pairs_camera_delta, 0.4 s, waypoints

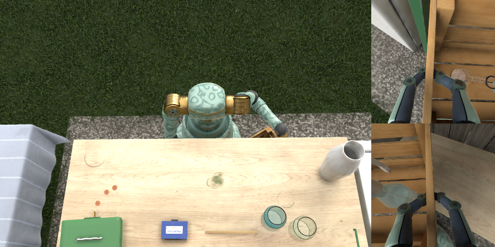R 209 304 1903, 39 83 39, -86 48 -16, 0, tips 0 -6 96, 0 -2 94. L 579 168 1937, 34 78 53, -86 48 -15, 0, tips 0 -1 93, 0 -3 96. Camera 2382, -7 -41 -91

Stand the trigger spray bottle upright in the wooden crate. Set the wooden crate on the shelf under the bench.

R: position x=-52 y=+30 z=+3 rotation rx=+0.4 ry=+3.7 rz=+7.5 thumb thumb_x=+0 thumb_y=+33 thumb_z=-32 index index_x=+0 index_y=-32 index_z=-45 | L: position x=-35 y=+80 z=-22 rotation rx=+0.5 ry=+3.5 rz=+7.8 thumb thumb_x=+0 thumb_y=-26 thumb_z=-27 index index_x=+0 index_y=+36 index_z=-52
